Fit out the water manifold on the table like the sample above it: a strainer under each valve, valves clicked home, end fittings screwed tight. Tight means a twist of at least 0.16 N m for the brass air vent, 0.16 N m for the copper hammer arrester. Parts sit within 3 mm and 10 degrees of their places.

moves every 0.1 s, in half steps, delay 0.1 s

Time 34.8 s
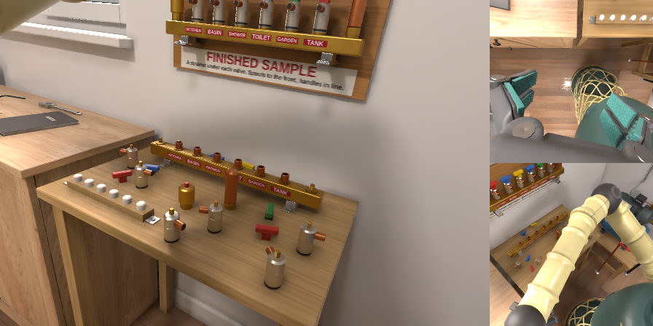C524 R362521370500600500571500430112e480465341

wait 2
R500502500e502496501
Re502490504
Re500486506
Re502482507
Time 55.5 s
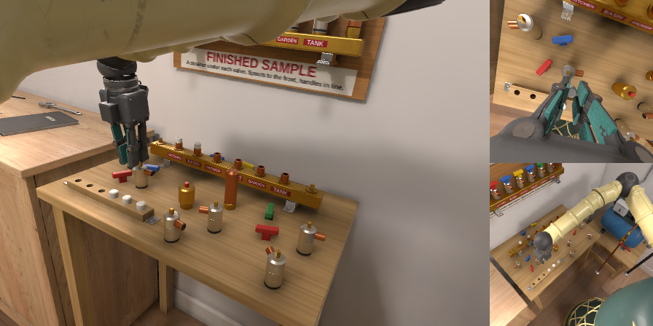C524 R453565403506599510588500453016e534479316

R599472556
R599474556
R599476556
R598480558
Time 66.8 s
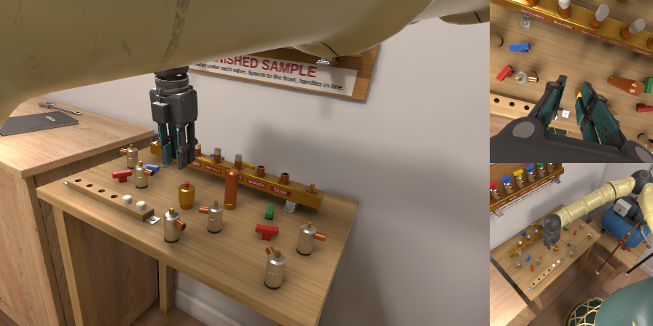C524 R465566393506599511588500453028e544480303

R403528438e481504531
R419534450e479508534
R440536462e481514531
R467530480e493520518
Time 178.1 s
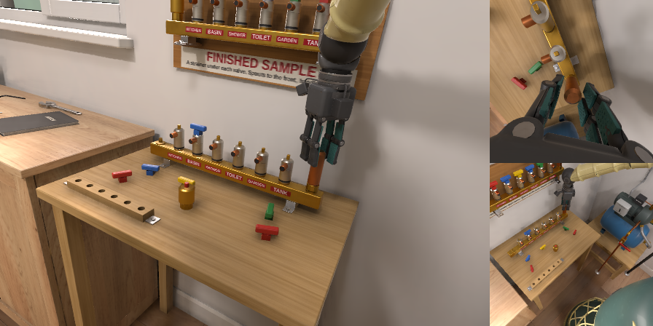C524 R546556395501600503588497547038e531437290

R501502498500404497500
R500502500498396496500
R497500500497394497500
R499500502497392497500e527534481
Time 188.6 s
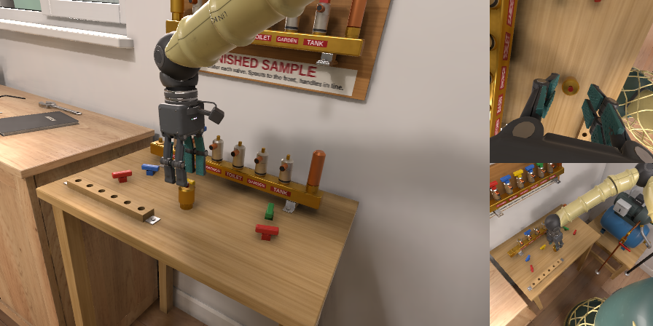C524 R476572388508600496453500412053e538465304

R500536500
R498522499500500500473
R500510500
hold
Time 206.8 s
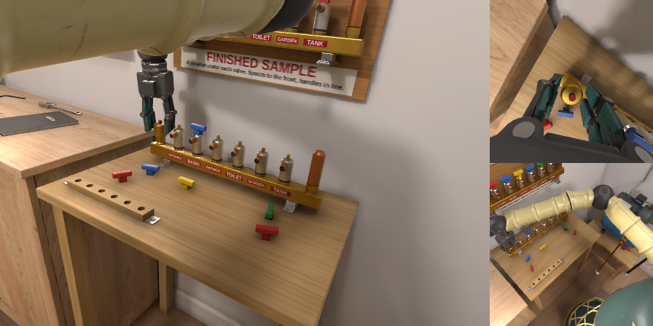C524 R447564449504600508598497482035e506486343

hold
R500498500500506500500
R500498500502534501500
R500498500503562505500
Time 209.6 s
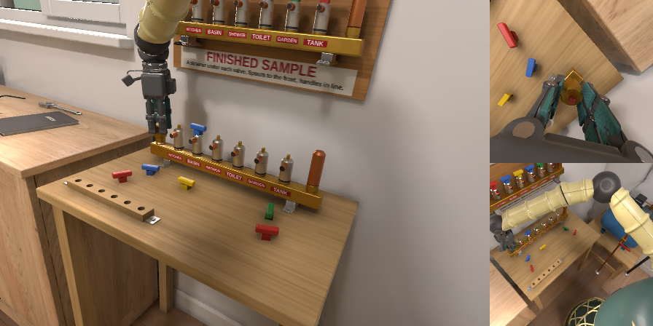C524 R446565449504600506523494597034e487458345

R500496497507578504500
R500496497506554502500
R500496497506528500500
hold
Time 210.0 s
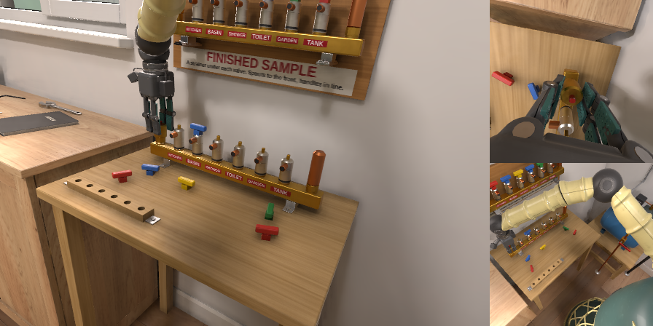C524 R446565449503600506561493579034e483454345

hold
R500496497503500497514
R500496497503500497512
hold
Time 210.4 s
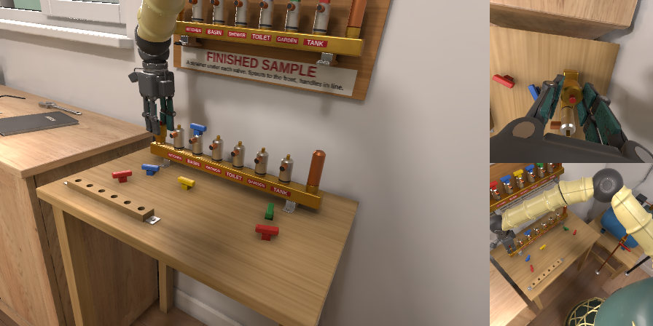C524 R446565449504600507562492578047e483453344

R500498500501498498500
R500500500500492500500
R500500500498466499500
R500500500497438495500
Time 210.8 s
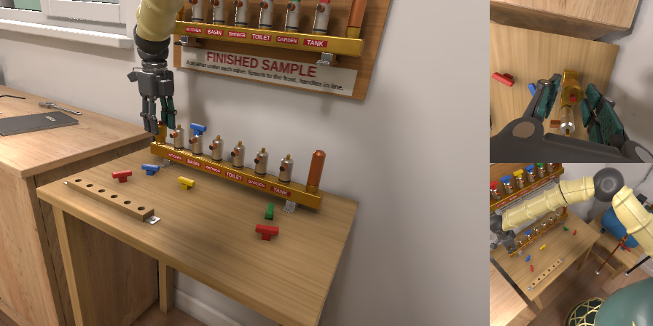C524 R446564449504600507552492585046e485454344

R501500498497416492500
R498502499495402493500
R500500500495400493500
R500500500495400493500
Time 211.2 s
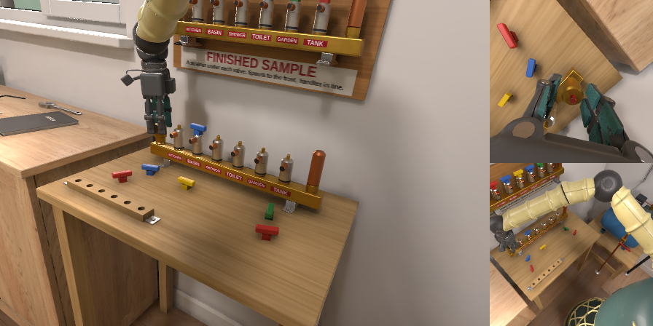C524 R447564448504600507484493599046e491460344

R498500499495398493500
R498502499495398493500
R500502500497400492500e517524499
R500500500497400492500
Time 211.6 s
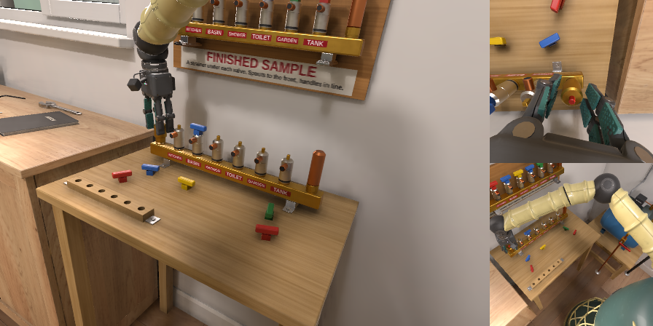C524 R447565448504600508419499559046e496467343

R497498500495398493500
R500500500494398492500
R502500501495398493500
R500502500495398493500
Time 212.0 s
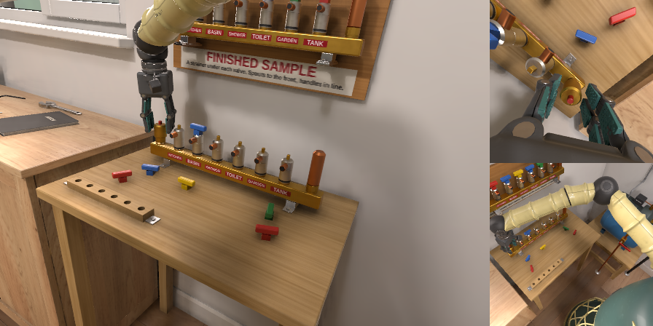C524 R447564449504600508404506474046e500473343

R500500500497400492500
R498500499497400492500
R498500499495398493500
R500500500494398492500
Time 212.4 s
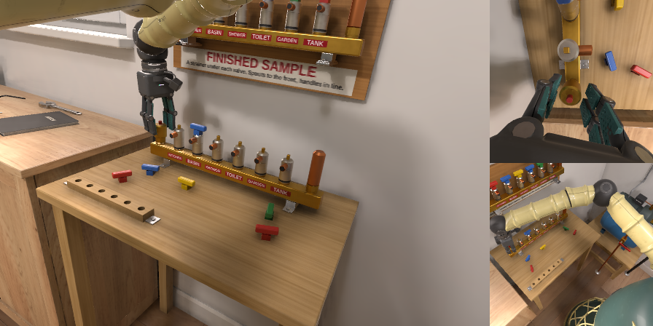C524 R446564448504600508442509419046e503478343

R500500500495398490500
R500500500497398492500
R500500500495398493500
R500500500494400492500
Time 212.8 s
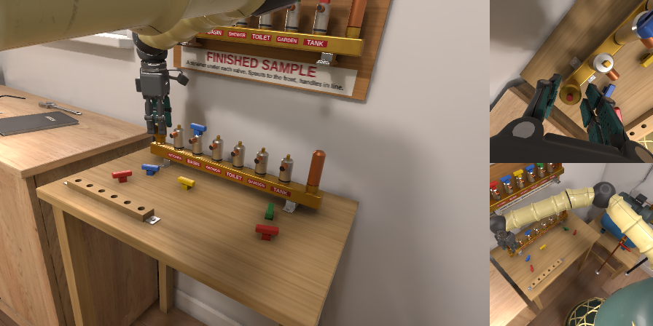C524 R447565448504600508527506404046e505482343

R499500502495400493500
R497500500495398493500
R501500498497398492500
R500500500497404492500
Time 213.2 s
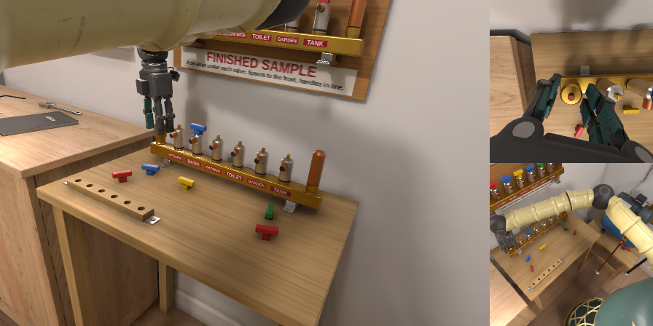C524 R447565449504600508582501442046e506485343

R497500500495422493500
R497500500497446495500
R500500500500472497500
R501500498500492500500
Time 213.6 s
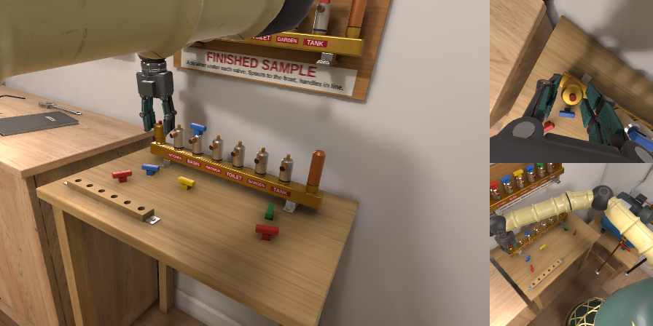C524 R446565449504600508598497483046e506487343

hold
R500500500500500500480
hold
hold
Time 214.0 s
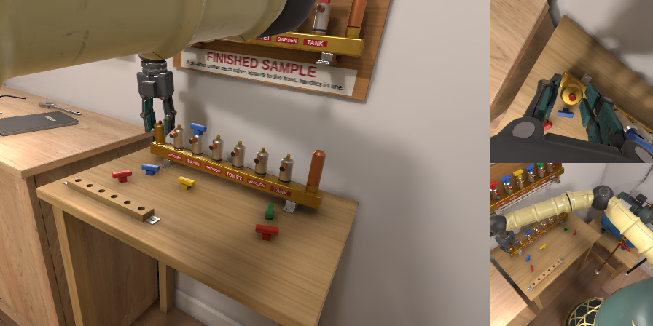C524 R447565449504600508598497483034e506487343

hold
R500500500500508500500
R500500500502534501492
R500500500503562505500
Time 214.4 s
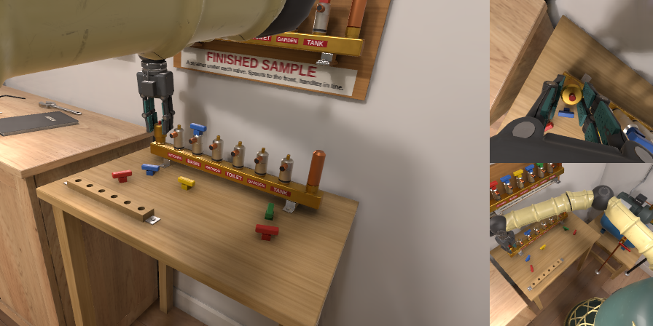C524 R446565449505600508594498465034e506486343

R500500500505584507500
R500500500505598510500
R500498500507602511500e498482499
R501498498508602509500
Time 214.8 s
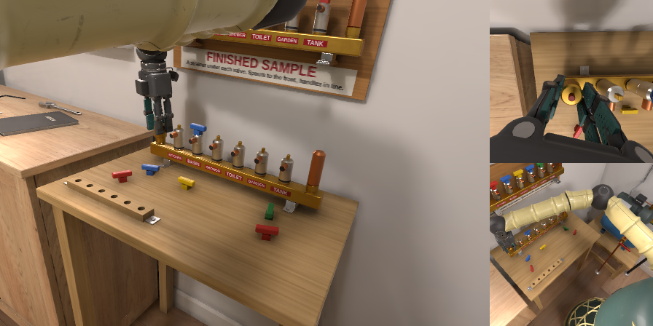C524 R446565449505600507546504411034e504483344

R501498498508602509500
R501498498508602509500
R503498497509602508500
R501498496509602508500
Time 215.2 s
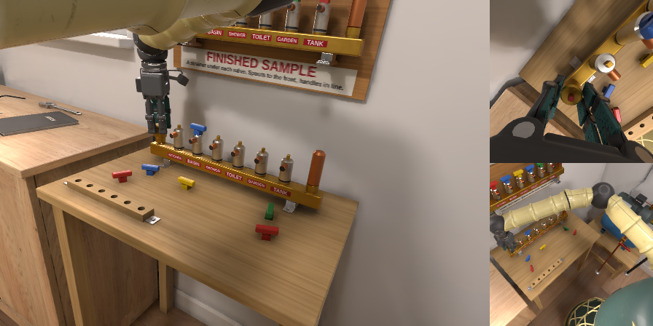C524 R446565449504600506479507402034e503480344

R501498496508602506500
R501498496508602506500
R501498496508602506500
R501498496506602505500e488470498
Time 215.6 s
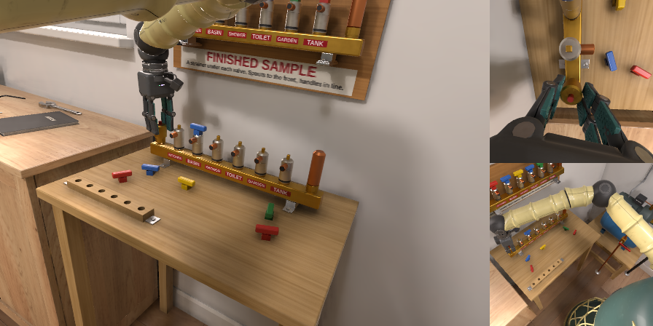C524 R446565449503600507411506455034e502477343

R501498496506602505500
R501498496505602507500
R501498496505602507500
R500498494503602508500
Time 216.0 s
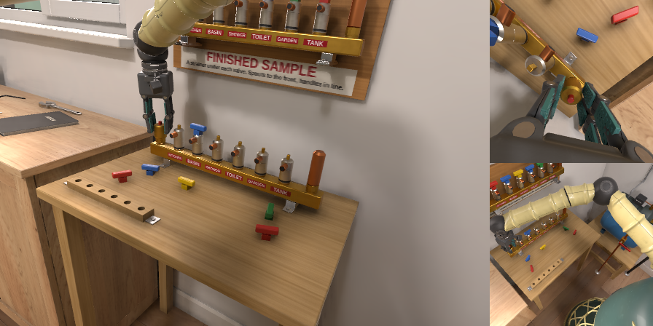C524 R447565449504600508402503522034e499471344

R500498494503604508500e482468500
R500498497503602508500
R500498497503602508500
R500496497506602508500
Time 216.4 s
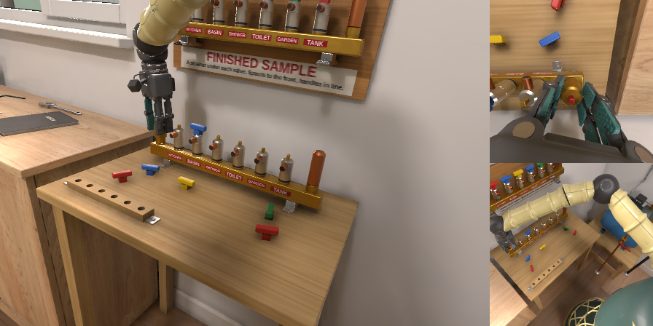C524 R446565449505600506446497584034e494465344

R500496497508602509500
R500496497508602509500e477464496
R500496497509602508500
R501496496508598506500
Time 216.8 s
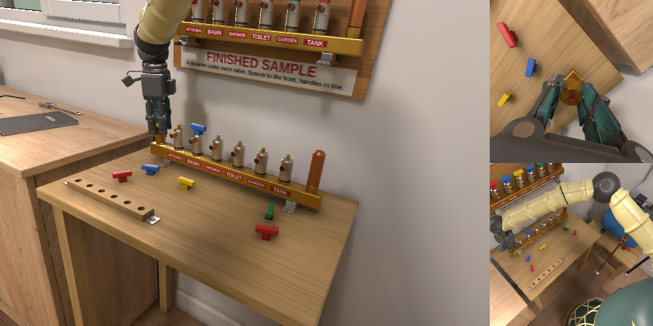C524 R446565449504600506522493597034e488459345

R501496496509580505500
R501496496506556502500
R501496496504528501500
hold
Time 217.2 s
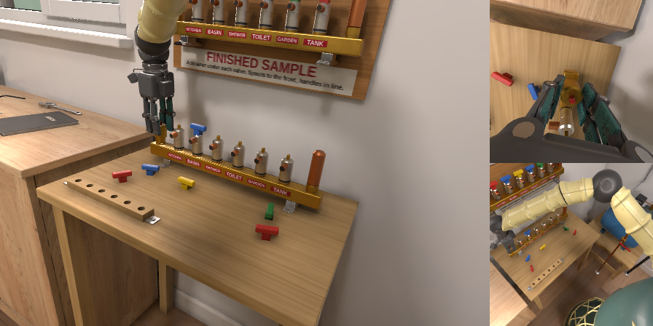C524 R446565449503600506561493579034e485455345

hold
R501496496503500497515
R501496496503500497512
hold
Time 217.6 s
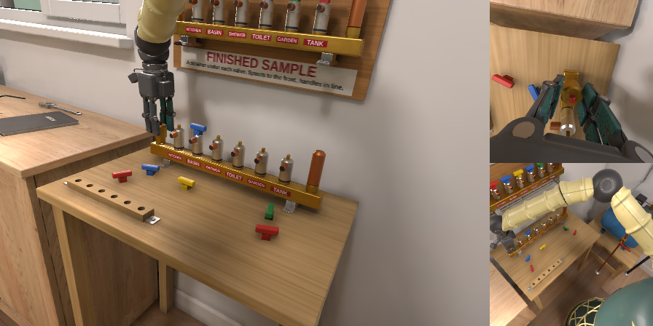C524 R446565448504600507562492578047e484454344

R500498500
R499500502500492500500
R500500500498466499500
R501500498497438495500
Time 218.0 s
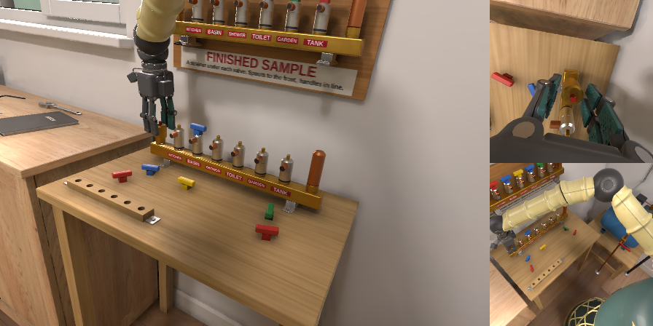C524 R447565448504600507552492585046e486455344

R500500500495416493500
R497500500495404493500
R499500502495400493500
R500500500497398492500
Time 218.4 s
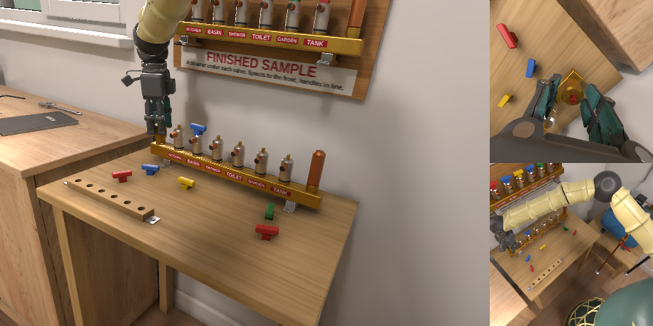C524 R446565449504600507484494599046e492461344

R500502500497398492500e523526498
R500500500495400493500
R500500500495400493500
R500500500495398493500
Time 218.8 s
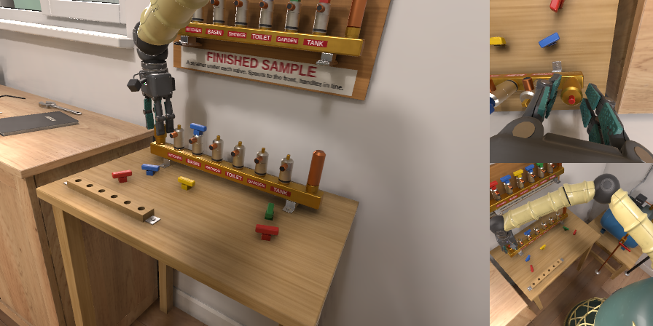C524 R447565449504600508419499559046e497468343

R498500499495398493500
R500500500497398492500
R500502500497398492500
R498500499495398493500
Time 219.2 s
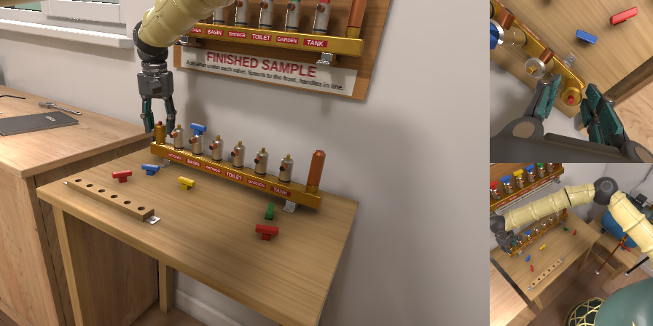C524 R447565449504600508404506474046e501474343

R498500499494400492500
R500500500495400490500
R499500502497398492500
R500500500495398493500
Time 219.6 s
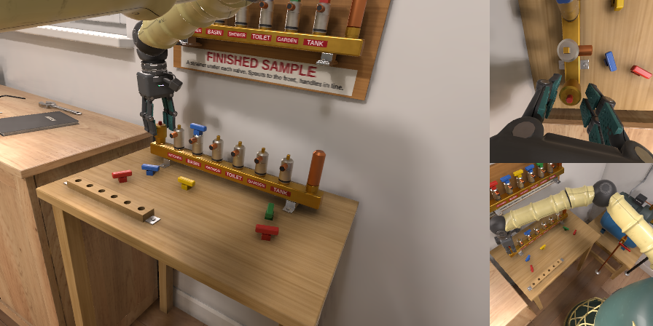C524 R446565449504600508451509414046e503478343

R501500498495398493500
R500500500495400493500
R498500499494400492500
R500500500495398490500
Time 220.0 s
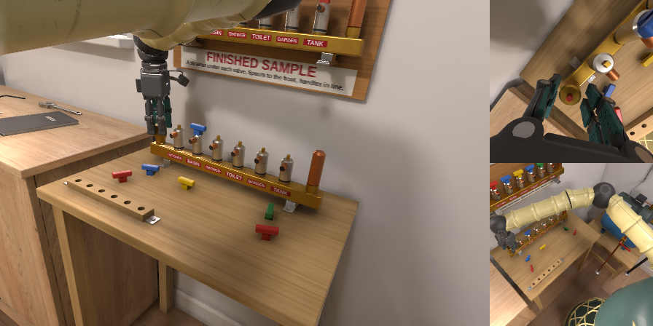C524 R447565448504600507517506402046e505483343

R499500502497398492500
R498500499495398493500
R500500500495398493500
R500500500497404492500
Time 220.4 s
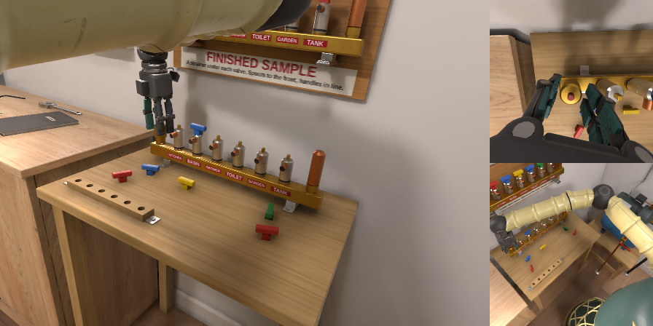C524 R447565449504600508587501450046e506486343

R498500499497422495500
R498500499497446495500
R500500500498474496500
R499500502500492500500
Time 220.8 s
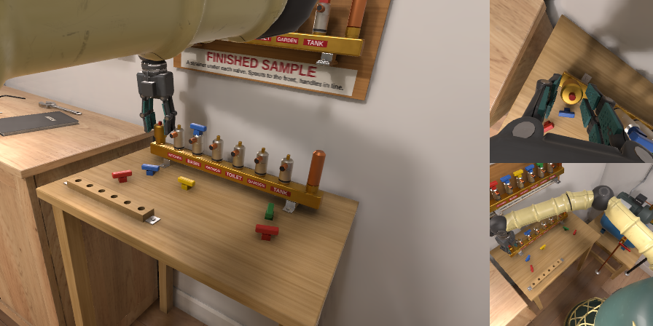C524 R447565448504600508598497482046e506487343

hold
R501500498500500500480
hold
hold
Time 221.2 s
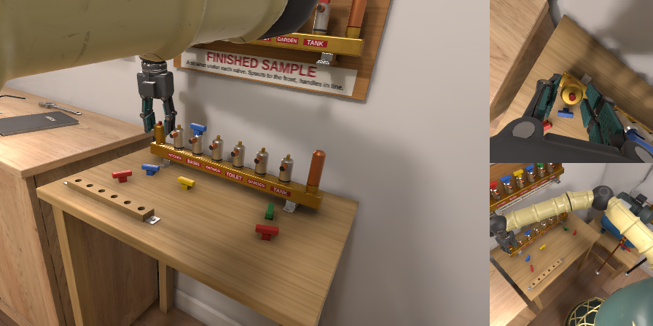C524 R446565448504600508598497483035e507487343

R500500500
R500500500500508500500
R500500500502534501500
R500500500503564505500
